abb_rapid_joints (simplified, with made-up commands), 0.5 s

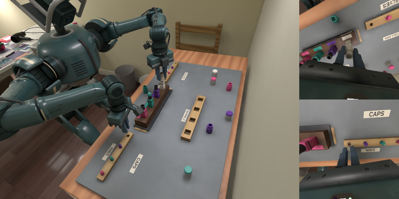R joints 111 47 -109 109 -77 83 49, 430 -199 75, -1 0 -100, 17 -99 0, 10. L joints 101 30 -89 96 100 -96 31, 459 102 125, 0 0 -100, 57 82 0, 23. Torso joints 291. Base. Camera 752 -512 604, -39 63 -67, 89 43 -11
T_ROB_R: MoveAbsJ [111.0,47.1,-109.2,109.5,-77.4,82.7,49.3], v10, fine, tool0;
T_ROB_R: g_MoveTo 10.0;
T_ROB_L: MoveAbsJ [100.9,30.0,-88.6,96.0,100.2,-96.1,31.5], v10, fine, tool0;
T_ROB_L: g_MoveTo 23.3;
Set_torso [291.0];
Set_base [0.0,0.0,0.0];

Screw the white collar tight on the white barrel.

T_ROB_R: g_MoveTo 0.0;
T_ROB_L: MoveAbsJ [100.9,29.8,-88.6,95.8,100.2,-96.2,31.0], v10, fine, tool0;
T_ROB_L: g_MoveTo 36.3;
Set_base [-0.1,0.1,0.0];
